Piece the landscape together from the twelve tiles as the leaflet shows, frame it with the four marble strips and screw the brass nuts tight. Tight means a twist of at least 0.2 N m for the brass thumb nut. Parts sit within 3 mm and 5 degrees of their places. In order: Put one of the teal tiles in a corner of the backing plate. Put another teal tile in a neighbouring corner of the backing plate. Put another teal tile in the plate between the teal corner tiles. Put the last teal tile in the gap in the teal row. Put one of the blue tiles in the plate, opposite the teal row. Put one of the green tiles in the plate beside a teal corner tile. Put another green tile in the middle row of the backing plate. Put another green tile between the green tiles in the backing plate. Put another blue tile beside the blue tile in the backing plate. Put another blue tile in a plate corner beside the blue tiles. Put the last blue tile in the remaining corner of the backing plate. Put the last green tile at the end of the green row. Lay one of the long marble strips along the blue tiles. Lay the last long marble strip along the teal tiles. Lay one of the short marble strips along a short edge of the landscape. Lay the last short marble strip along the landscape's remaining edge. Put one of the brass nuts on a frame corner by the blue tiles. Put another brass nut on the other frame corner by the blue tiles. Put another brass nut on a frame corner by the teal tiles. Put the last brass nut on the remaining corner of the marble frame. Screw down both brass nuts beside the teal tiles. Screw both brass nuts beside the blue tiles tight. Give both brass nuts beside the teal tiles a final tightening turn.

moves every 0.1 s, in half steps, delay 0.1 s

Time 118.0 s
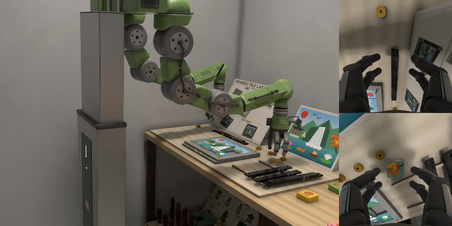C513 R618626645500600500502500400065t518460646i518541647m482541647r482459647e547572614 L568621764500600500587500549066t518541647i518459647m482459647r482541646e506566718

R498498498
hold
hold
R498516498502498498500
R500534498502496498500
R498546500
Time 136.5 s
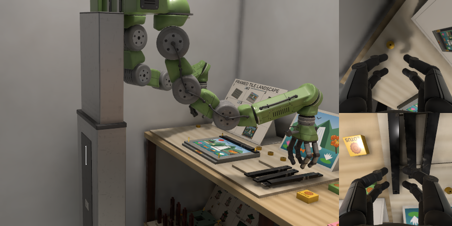C513 R629623598500600499457501590030t518477646i518522646m482523647r482477646e554579596 L544621777500600499593500462033t518525647i518476647m482475647r482525647e493567720

L491498513
L496496502
hold
hold
R498516498502500500500
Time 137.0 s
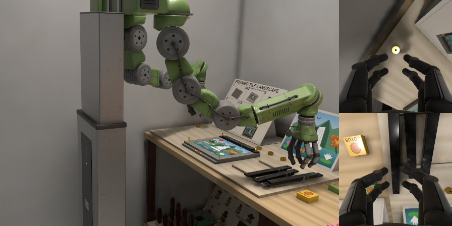C513 R629623598500600499457501590030t518477646i518522646m482523647r482477646e554579596 L543621781500600500591500459033t518525647i518476647m482475647r482525647e493566722

R498534498
R498542498
R498542498
R498536498
R496526500
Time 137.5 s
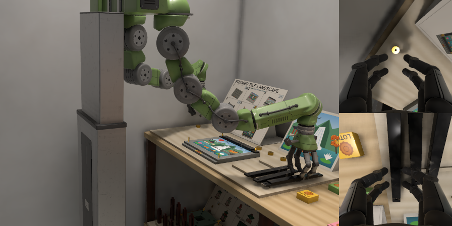C513 R629633597499600500457499590030t518477646i518522646m482523647r482477646e553582596 L543621781500600500591500459033t518525647i518476647m482475647r482525647e493566722

hold
R498502500
hold
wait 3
Rt500504500i500495500m500495500r500504500
hold
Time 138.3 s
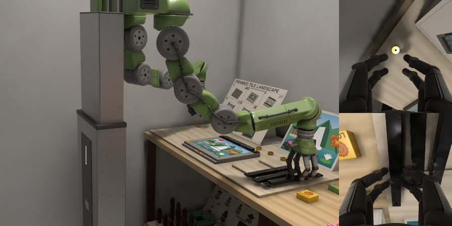C513 R629635597500600500457500590029t518477646i518522646m482523647r482478646e552583596 L543621781500600500591500459033t518525647i518476647m482475647r482525647e493566722

Rt500504500i500495500m500495500r500504500
Rt500501501i500501500m500499500r500504501
Rt500504499i500492497m500492497r500507498
Rt500509496i500484494m500484494r500514494
Rt500513494i500479491m500479491r500519491
